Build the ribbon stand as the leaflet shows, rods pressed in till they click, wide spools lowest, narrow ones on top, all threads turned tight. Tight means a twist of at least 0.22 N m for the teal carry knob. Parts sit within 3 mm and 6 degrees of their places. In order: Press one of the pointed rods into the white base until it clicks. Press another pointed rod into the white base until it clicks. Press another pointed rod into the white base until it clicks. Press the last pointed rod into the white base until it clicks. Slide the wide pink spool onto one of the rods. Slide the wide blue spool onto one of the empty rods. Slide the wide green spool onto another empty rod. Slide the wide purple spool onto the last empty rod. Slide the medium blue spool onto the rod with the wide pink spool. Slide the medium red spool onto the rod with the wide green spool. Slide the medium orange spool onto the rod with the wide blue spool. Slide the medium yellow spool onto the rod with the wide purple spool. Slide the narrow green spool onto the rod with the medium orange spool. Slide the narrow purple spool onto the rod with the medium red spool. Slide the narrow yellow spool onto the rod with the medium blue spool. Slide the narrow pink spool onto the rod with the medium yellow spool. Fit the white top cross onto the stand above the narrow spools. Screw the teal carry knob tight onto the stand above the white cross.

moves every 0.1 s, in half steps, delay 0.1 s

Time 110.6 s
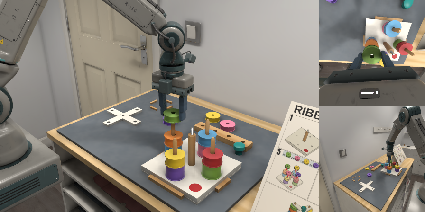C525 R504611461500600500582500443054e431502461

R500544500
R500554500
R500552500
R500540500
R500520500
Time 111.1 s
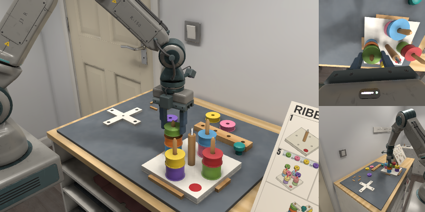C525 R504622461500600500582500443054e437506463

hold
hold
R500502500500500500520
hold
hold
hold
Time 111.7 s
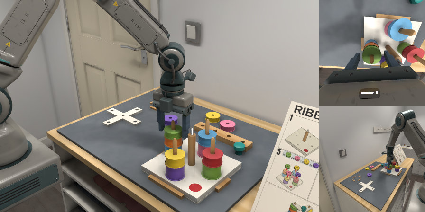C525 R504623460500600500582500443074e437506463

R499484506
R500456518
R500444544
R500460577
R498490601
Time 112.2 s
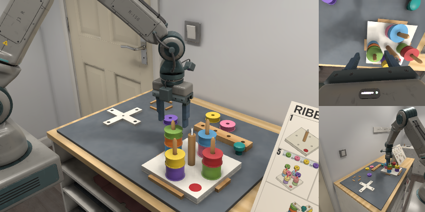C525 R504615469500600500582500443074e433504465

R499512611
R497526609
R499536609e508534560
R500542607e508540562
R500544605e508542560
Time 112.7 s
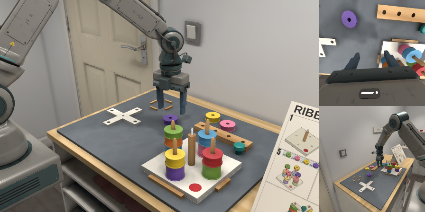C525 R504621496500600499582500443074e434511478

R498548603e511546556
R498550601502498498500e511548554
R499552593
R499548579
R499538554
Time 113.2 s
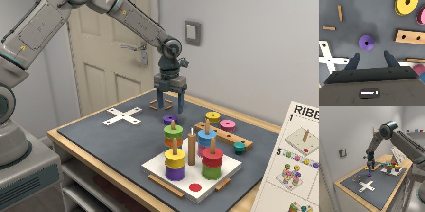C525 R503634520500600500582500443074e436523492

R499520524
hold
R500498498
hold
hold
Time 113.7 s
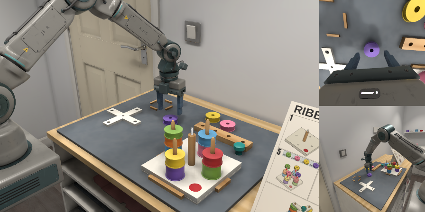C525 R503636523500600500582500443074e437526493

R498522498
R498544498
R498552498
R500540500
R500522498
